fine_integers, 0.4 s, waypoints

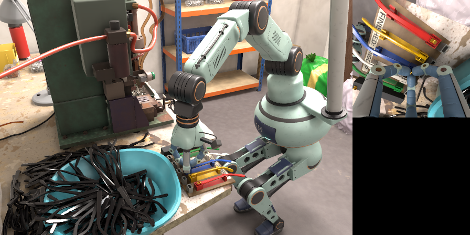R 546 285 28, 0 -1 -100, 100 1 0, 5, tips 0 -10 133, 9 5 133, -9 5 133. Base. Camera 848 926 593, -34 -80 -49, -92 40 -3
54550,28542,2756,22146,22267,-108,503,0,-1048,13271,914,540,13283,-898,535,13293,0,0,0

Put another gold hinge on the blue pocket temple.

54535,28579,2513,22144,22270,-98,0,0,-700,13022,477,239,12970,-498,334,12997,-9,8,0
